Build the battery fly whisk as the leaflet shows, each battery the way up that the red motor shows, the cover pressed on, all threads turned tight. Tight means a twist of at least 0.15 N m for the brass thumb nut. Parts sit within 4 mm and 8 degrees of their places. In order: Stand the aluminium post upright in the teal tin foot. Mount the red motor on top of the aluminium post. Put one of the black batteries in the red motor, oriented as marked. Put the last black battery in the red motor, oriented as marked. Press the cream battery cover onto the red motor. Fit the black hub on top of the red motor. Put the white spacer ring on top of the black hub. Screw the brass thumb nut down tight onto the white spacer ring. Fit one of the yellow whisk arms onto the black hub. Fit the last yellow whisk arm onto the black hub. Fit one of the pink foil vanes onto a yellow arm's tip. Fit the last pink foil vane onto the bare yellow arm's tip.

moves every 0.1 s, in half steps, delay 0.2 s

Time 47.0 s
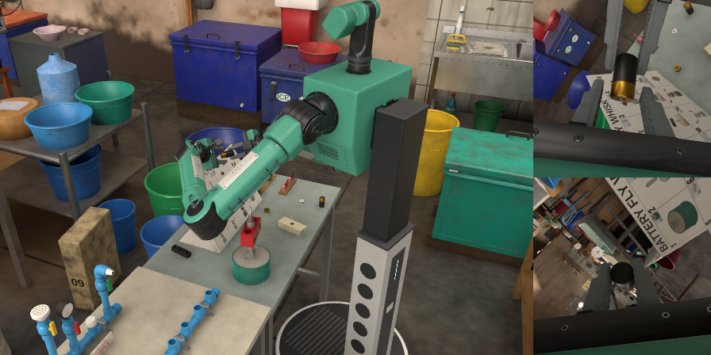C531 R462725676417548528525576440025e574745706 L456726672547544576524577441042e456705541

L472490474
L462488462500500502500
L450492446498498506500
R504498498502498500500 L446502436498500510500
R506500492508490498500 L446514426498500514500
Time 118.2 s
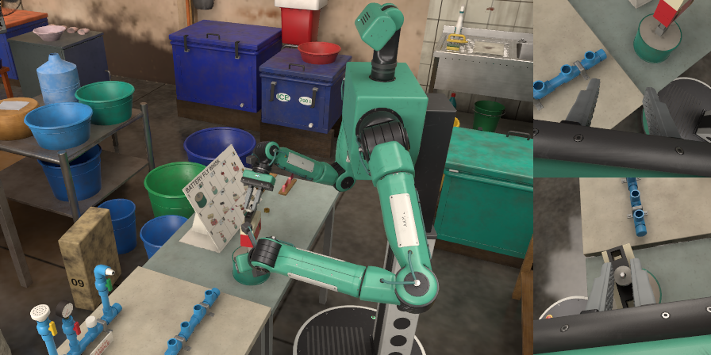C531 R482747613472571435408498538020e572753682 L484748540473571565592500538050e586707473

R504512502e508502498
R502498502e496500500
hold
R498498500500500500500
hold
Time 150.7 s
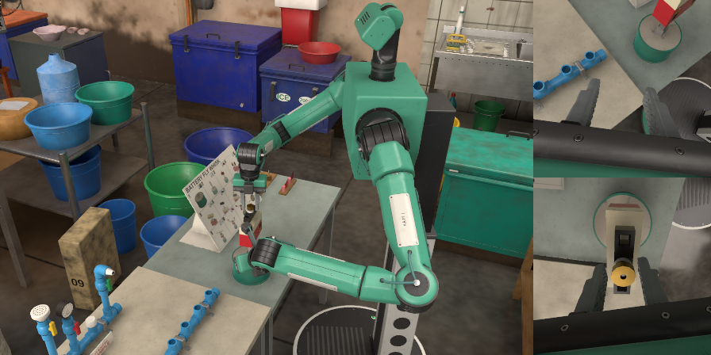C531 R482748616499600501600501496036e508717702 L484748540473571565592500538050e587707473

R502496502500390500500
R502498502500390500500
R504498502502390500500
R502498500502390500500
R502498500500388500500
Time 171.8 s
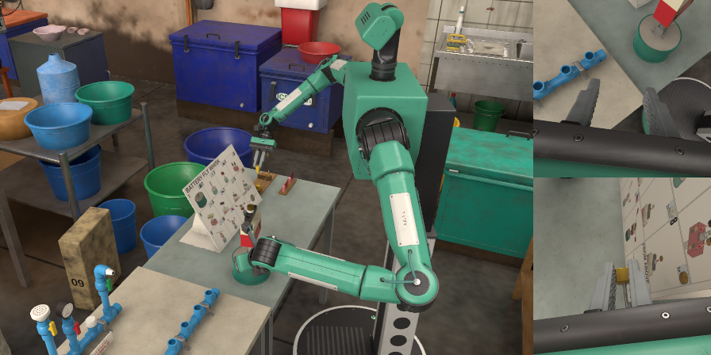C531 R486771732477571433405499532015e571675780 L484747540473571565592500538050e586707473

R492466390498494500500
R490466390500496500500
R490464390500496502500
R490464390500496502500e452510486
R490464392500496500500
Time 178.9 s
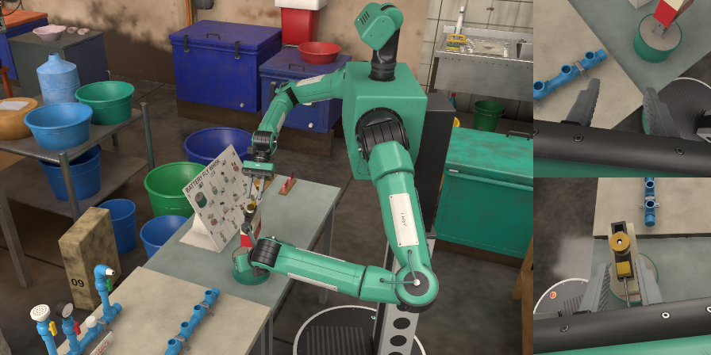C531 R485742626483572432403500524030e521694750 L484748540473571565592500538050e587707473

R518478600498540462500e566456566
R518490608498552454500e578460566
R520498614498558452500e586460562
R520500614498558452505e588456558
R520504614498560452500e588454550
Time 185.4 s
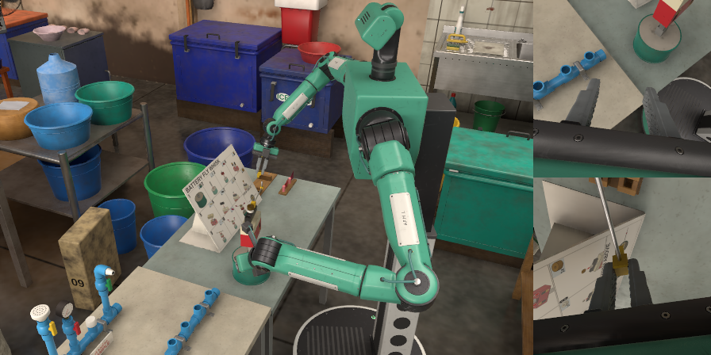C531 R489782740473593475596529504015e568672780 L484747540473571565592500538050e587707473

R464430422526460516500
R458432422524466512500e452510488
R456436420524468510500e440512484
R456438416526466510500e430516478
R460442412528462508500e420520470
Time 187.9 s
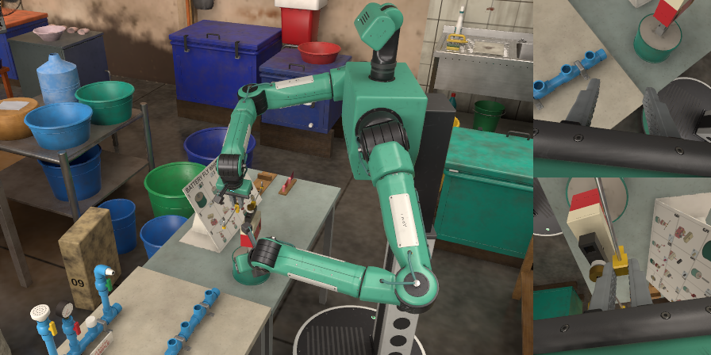C531 R472740611507592538404496527015e485672680 L484748539473571565592500538050e587707473

hold
hold
hold
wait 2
R504498504
hold
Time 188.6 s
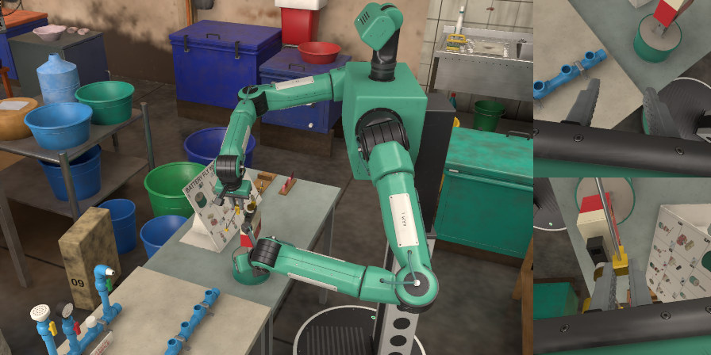C531 R472740609509592537403500524015e486672678 L484748539473571565592500538050e587707473

hold
hold
R512498504500498502500
R524498506e498488502
R536498506500500502500e496474500
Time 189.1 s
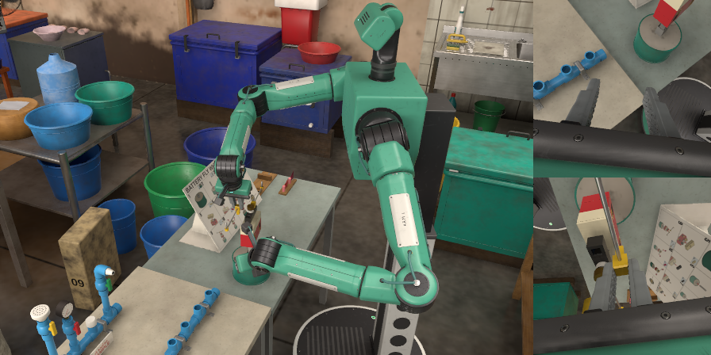C531 R472740609509592537403500524015e486672678 L484748540473571565592500538050e587707473

R542498506e496478500
R534504506e500500504
R520506504e502510502
R510506504e500502498
Re500502496
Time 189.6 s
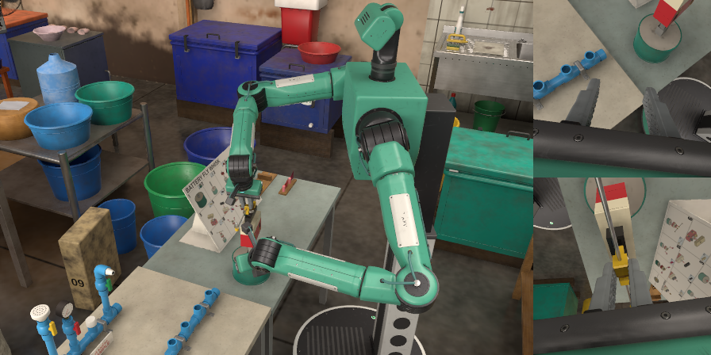C531 R480741610507593537403499523015e485669679 L484747539473571565592500538050e587707473

hold
hold
hold
R502500502500502502500
hold
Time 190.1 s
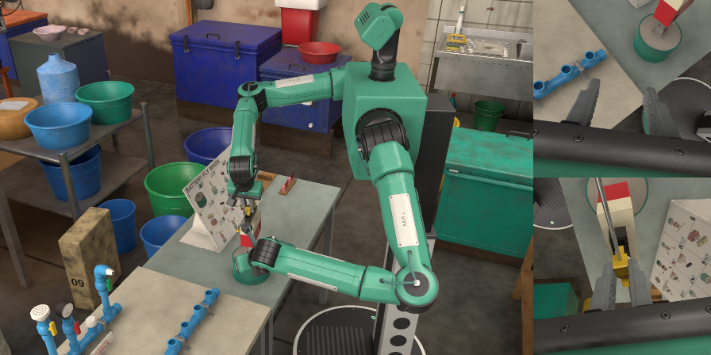C531 R481742610508593537403499523015e485669679 L484748539473571565592500538050e587707473

R502504500
R502508500
R502510502
R502510502
R502510502
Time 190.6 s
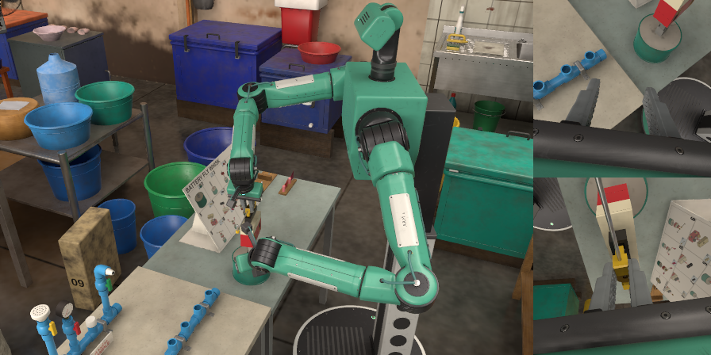C531 R481743610507592537403498524015e485670679 L484748539473571565592500538050e587707473

R502510502
R502510502
R502510502
R502510502
R502508502
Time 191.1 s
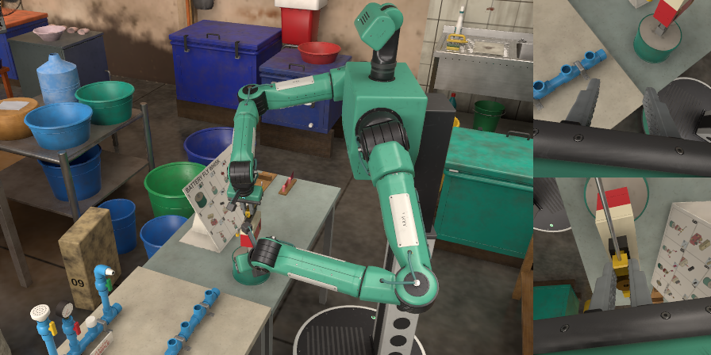C531 R481747610507593537403498524015e485672678 L484748540473571565592500538050e587707473

R502508502
R502510504
R502498504
hold
hold
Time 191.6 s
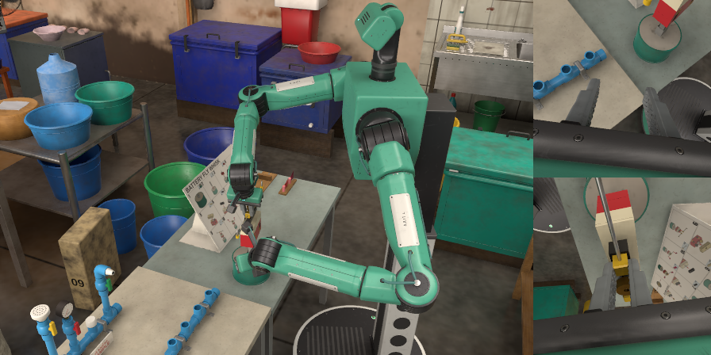C531 R481748610507592537403498524015e486673678 L484747539473571565592500538050e587707473

hold
hold
hold
R504498502500500500515
hold
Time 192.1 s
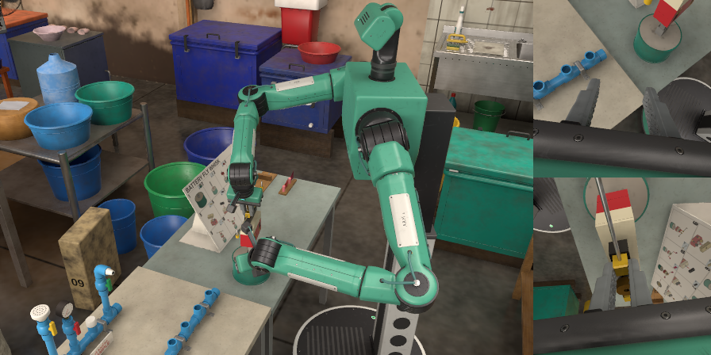C531 R481748610507593537403498524015e486672678 L484748539473571565592500538050e587707473

hold
hold
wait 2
R502488500
R500476496
R500456490
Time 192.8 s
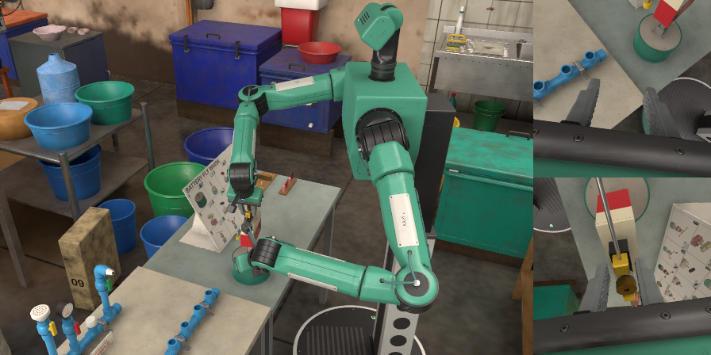C531 R481748610507592537403498524030e486672678 L484748540473571565592500538050e587707473

R502442492
R510442522500502502500
R518454558500504502500e494456552
R524472588500506502500e496450576
R530488604502508502500e502464588
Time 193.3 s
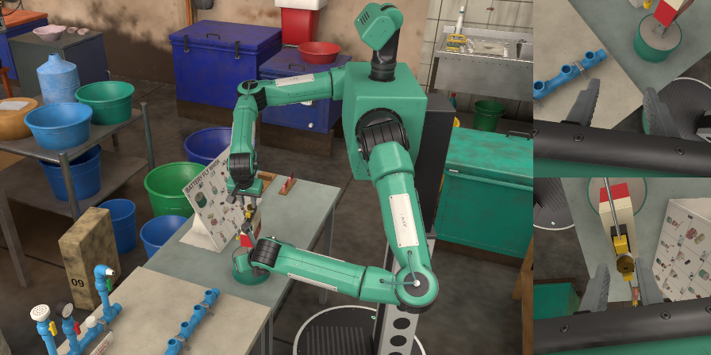C531 R481737610507592537403497525030e485666679 L484748539473571565592500538050e587707473

R532500608502510502500e508484592
R532502608504512504500
R530506608504516506500
R530508608504522508500
R530516610506528510500
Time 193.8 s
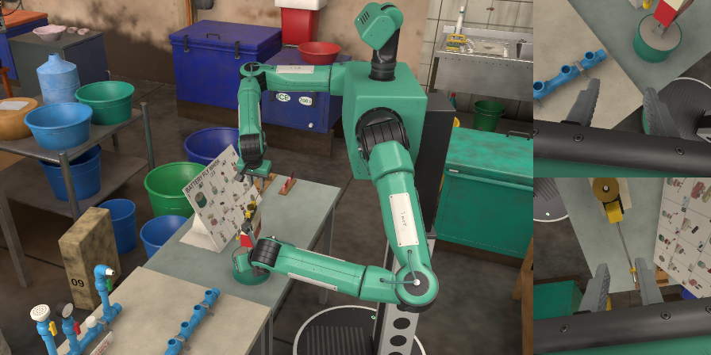C531 R489734636507592538405494532030e486658703 L484748540473571565592500538050e587707473

R528520608508534512500
R528526606510540514500
R528532604512548518500
R526540602514556522500e540510568
R524546600516560526505e542518564
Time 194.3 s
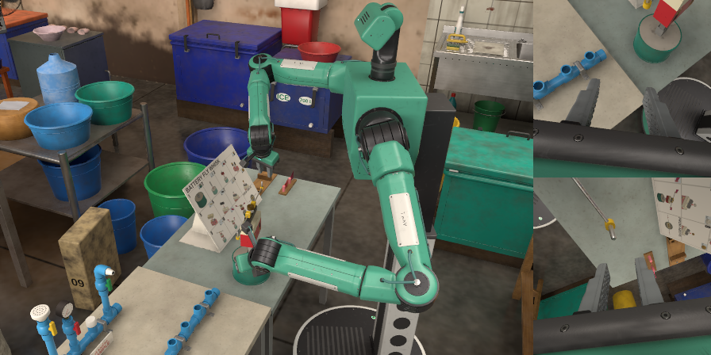C531 R497738664509591541419483556030e495659728 L484747540473571565592500538050e587707473

R522550598516564530500e546524562
R522554596516566530500
R522554596518566532500
R524556596518566532500
R524554594518564534500
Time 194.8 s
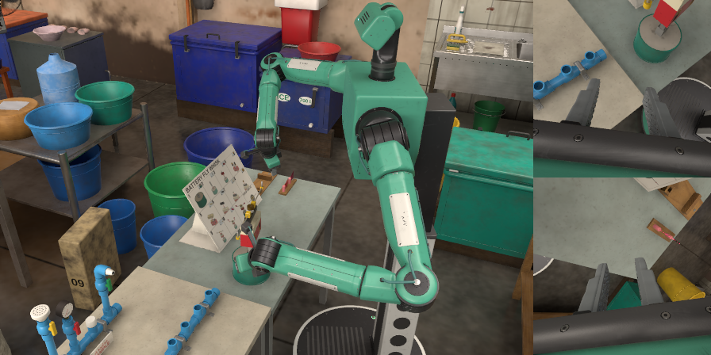C531 R503751690512587547468459585030e508664747 L484747540473571565592500538050e587707473

R522554594520564534500
R522556594520562534500e550520540
R524556592518560534506
R524556592520558534500
R524556592520558534500
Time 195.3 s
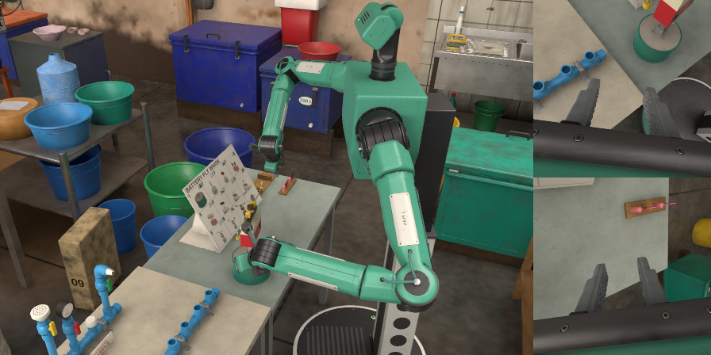C531 R509767715517583554534444576035e523671760 L484748540473571565592500538050e587707473

R524556592520556536500
R524556592522556538505e540518520
R522556592522556538500e532516514
R522556592522556538500
R524556592522554538500
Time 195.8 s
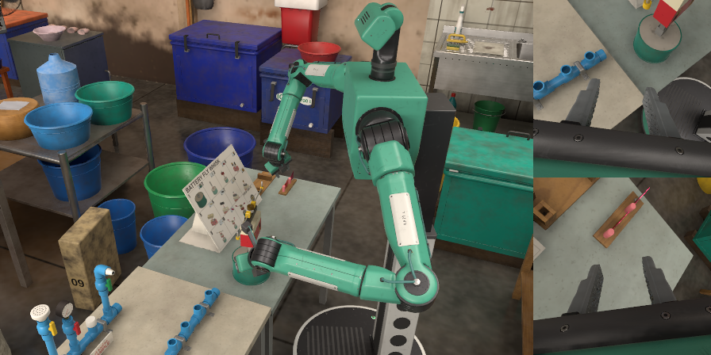C531 R516782740521578559582453533046e536677768 L484747540473571565592500538050e587707473

R524556590522552538500
R522552584522550538500
R520548578520546534500e512522498
R516536558516534526500
R512522538512522518500
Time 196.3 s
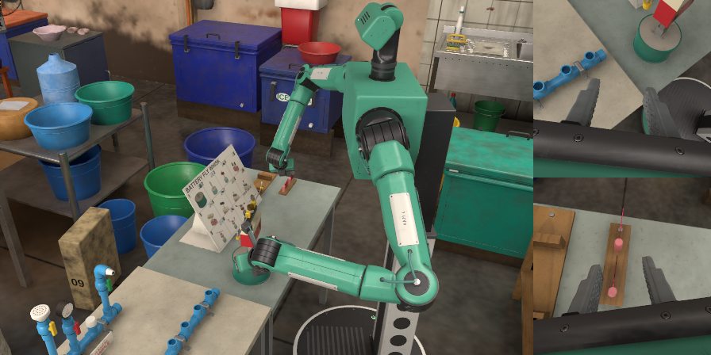C531 R522797765525573564597484480046e545683770 L484747540473571565592500538050e587707473

R506510516506510510500
hold
R500498500
hold
hold
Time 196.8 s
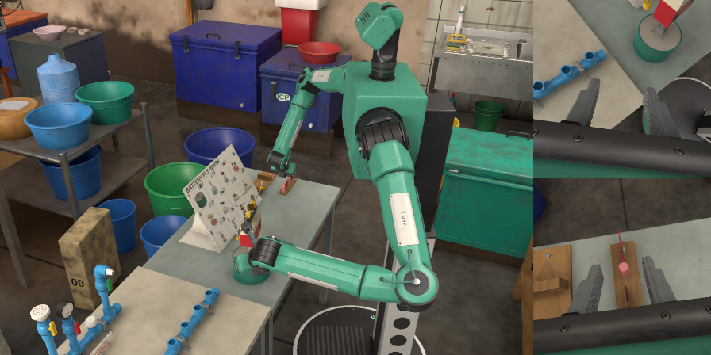C531 R524803774527571565592501462046e546686770 L484747540473571565592500538050e587707473

hold
R502498498
R500498498
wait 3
R504504504500502500495
R506508508500502500488
R508516514500502500500
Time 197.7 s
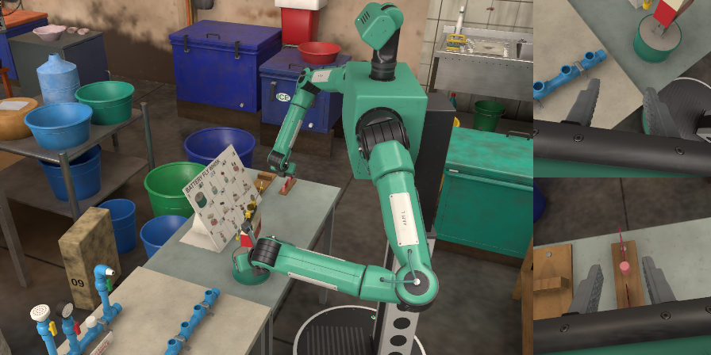C531 R524803774527571565592500462046e546686770 L484747540473571565592500538050e587707473

R510524516500502500500
R510530514
R508530508
R504524506
R504516504
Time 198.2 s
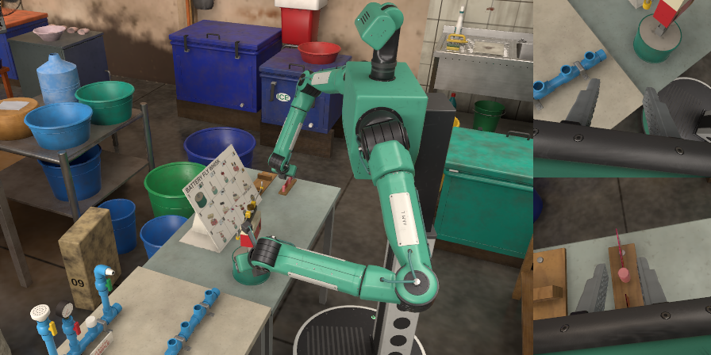C531 R525808777528571565592500460034e546689768 L484747540473571565592500538050e587707473

hold
R502500500
R502498500500500500477
hold
hold
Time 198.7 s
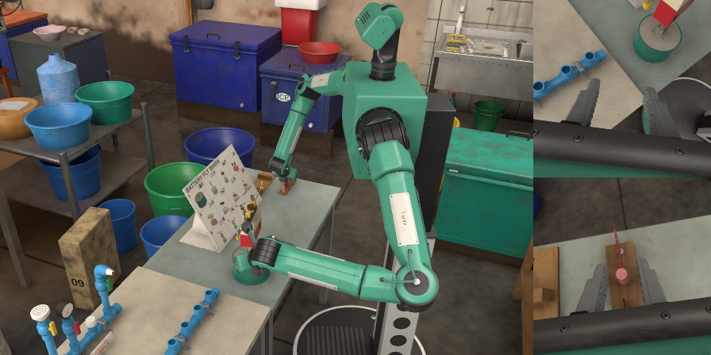C531 R526812778528571565592500460034e545692767 L484747540473571565592500538050e587707473

hold
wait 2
R502488500
R502474500
R500452498500500498500e526476522
R500434492498498496500e530466526
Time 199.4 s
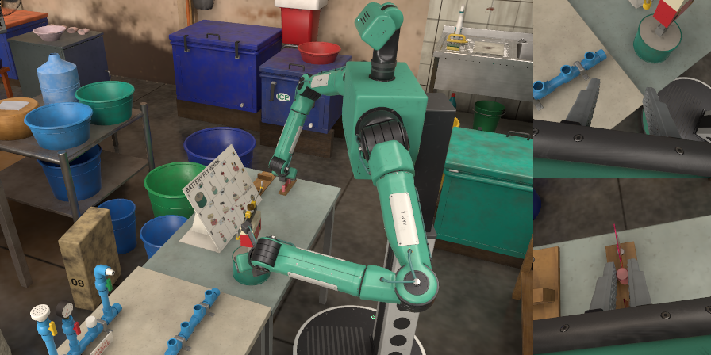C531 R526812778528571565592500460014e545691767 L484747540473571565592500538050e587707473

R500424472492494482500
R498426448482488468500
R496434420472482454500
R496442404464478446500
R496446394458476446500
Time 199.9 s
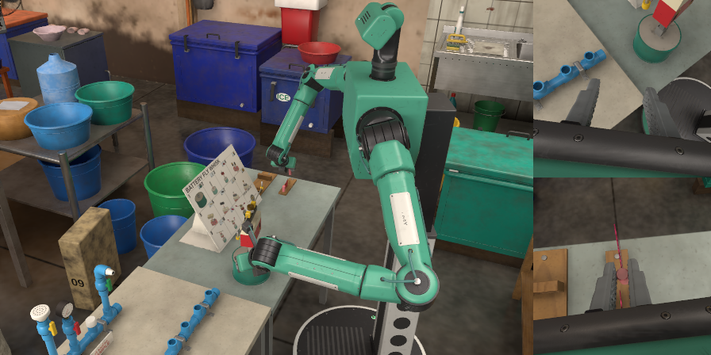C531 R526795772534571561593486465014e550682772 L484747540473571565592500538050e587707473

R498448392452476448500e460494484
R496448392446476452500e456486484
R496446392442476458500e460486484
R494446392440476464500e470492486
R494448390438476468500e472496486
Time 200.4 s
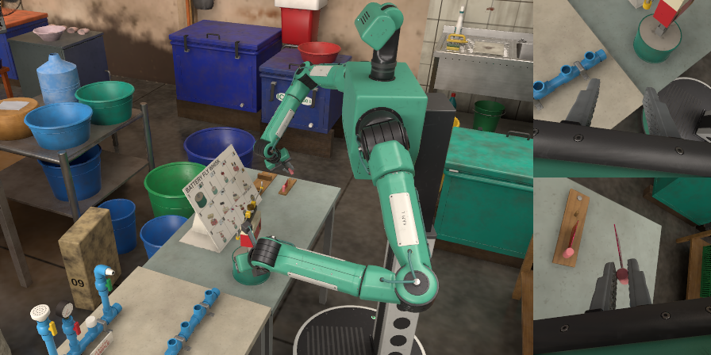C531 R524781745556572542578438502014e541679770 L484747540473571565592500538050e586707473

R494450390434476474500
R492450390432476480500
R492450390432476488500
R492452388430476494500
R492454388430476498500
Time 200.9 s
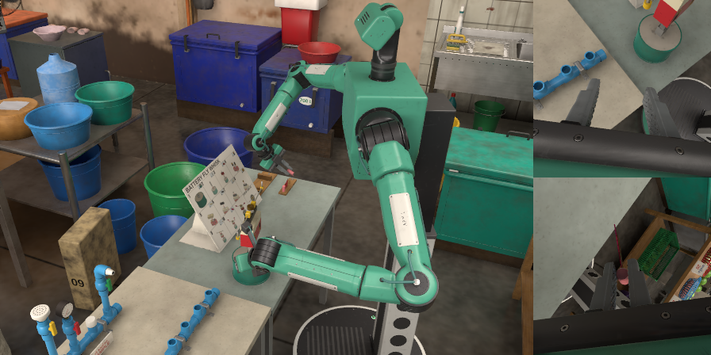C531 R521767716568572514554438556014e535678767 L484747540473571565592500538050e587707473

R490456388430476504500
R488456388432476512500
R486456388432476518500
R486460388434476524500
R484462386436476528500
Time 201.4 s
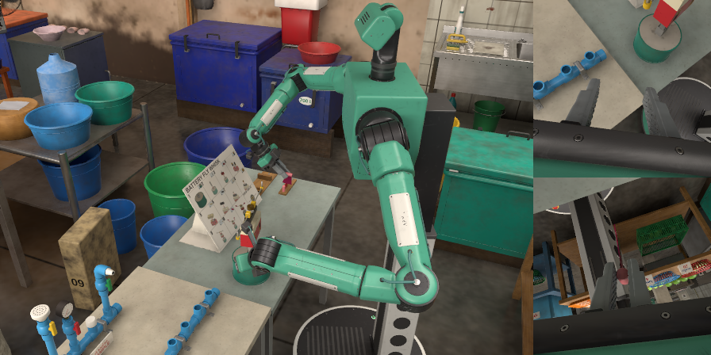C531 R518755686567573484535488593014e531681764 L484747540473571565592500538050e587707473

R480464386440476534500
R478466386442476540500
R474468386446476546500
R470472386450478550500
R466476386454476554500
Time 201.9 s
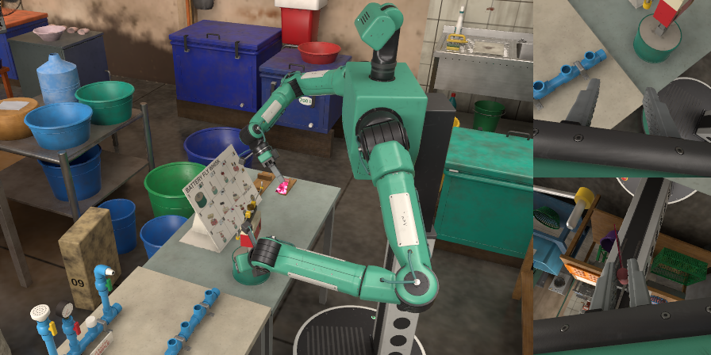C531 R512745655553573458506547588014e527687758 L484748540473571565592500538050e587707473

R462480388460476556500
R458482390466476560500e458522444
R454484390470476564500e454518438
R452486392476476566500e452516430
R452490392482478566500e452514424
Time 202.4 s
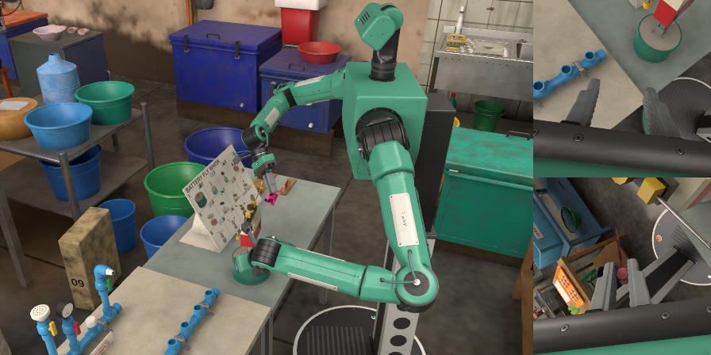C531 R502739625529574439457567561014e518695746 L484747540473571565592500538050e587707473

R450490394488478566500
R448490396492476566500
R450490400498476566500
R456492410502480560500
R466494432504486546500
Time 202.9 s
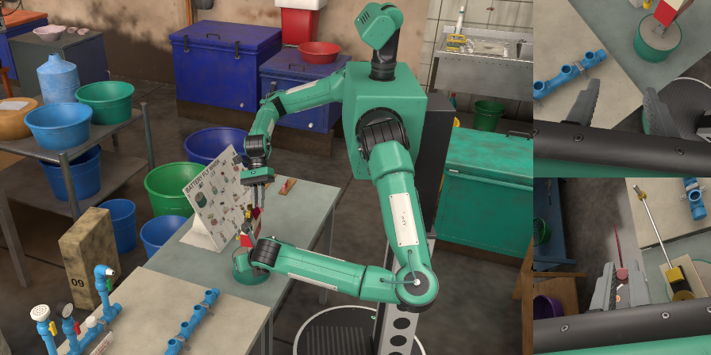C531 R488736597501574432413534536014e504697725 L484748539473571565592500538050e587707473

R478496456504490532500
R490496480
R496498496500500506500
R500498502500500502500
hold
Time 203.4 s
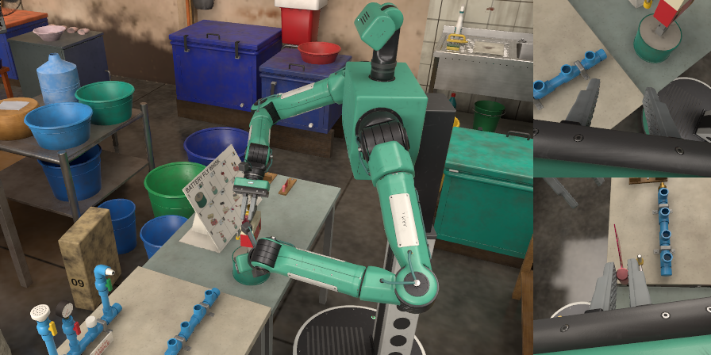C531 R480735581483573434403500524014e497696709 L484748539473571565592500538050e587707473

hold
hold
hold
R504498504
R504498506
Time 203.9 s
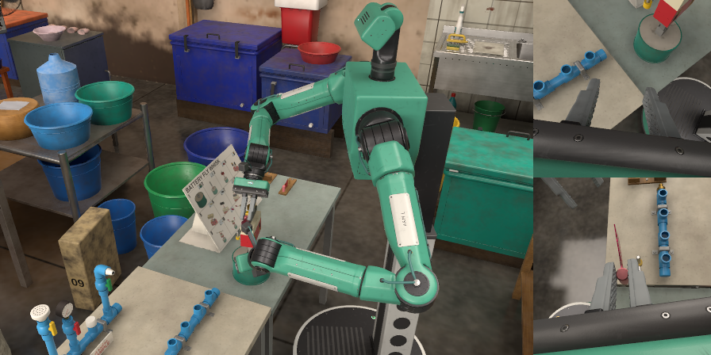C531 R480735581483573434403499524014e497696709 L484748539473571565592500538050e587707473

hold
hold
hold
R494498494
R486498484
R476498474500500498500e486488470
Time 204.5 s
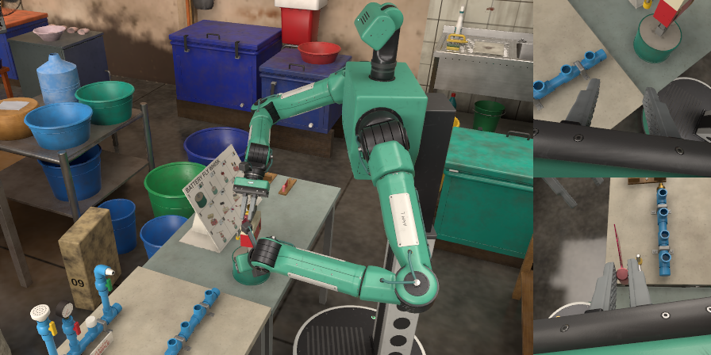C531 R480735581483573434403499524014e497696709 L484748540473571565592500538050e587707473

R468500470e484486464
R474504476
R488510488
R498506496
hold
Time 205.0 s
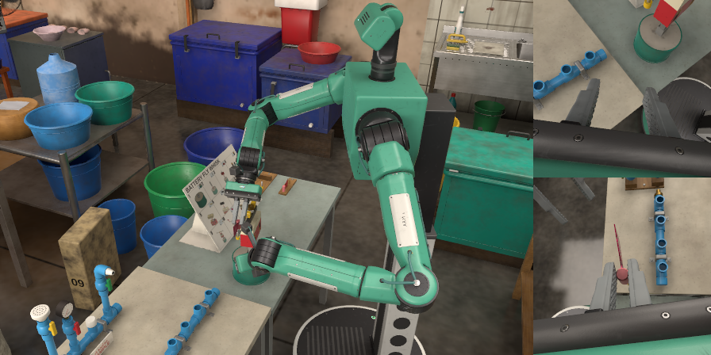C531 R473735574484573434403500524014e494694702 L484748539473571565592500538050e587707473

hold
hold
hold
R502500504
R502502504
R502506502
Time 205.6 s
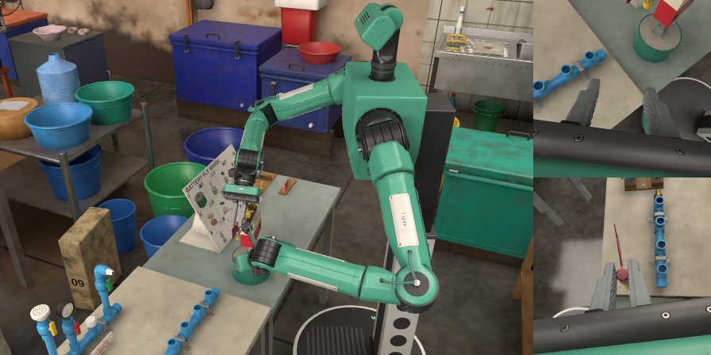C531 R473736574483573434403500524014e495695701 L484748539473571565592500538050e587707473

R502508502
R502510502
R502510504
R504508504
R504508504
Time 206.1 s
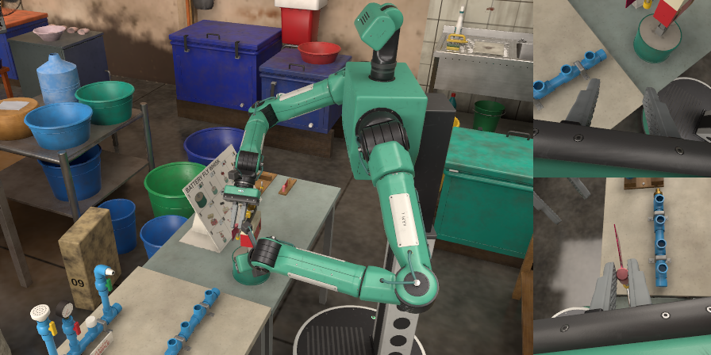C531 R472738574483573434403500524014e495696702 L484748540473571565592500538050e587707473

R504508502
R502510504
R502510504
R502510504
R504508504
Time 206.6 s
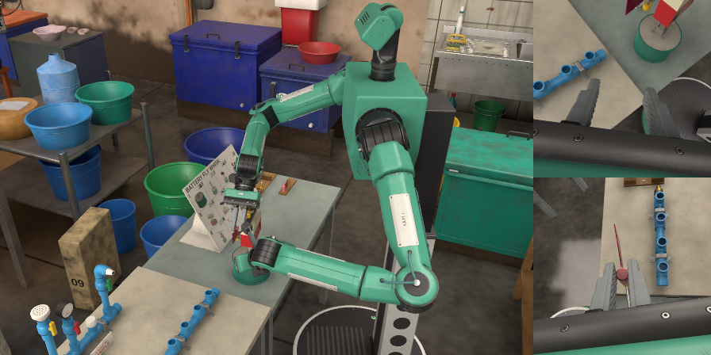C531 R473741574483573434403500524014e496698702 L484748540473571565592500538050e587707473

R504506504
hold
hold
R502498502
hold
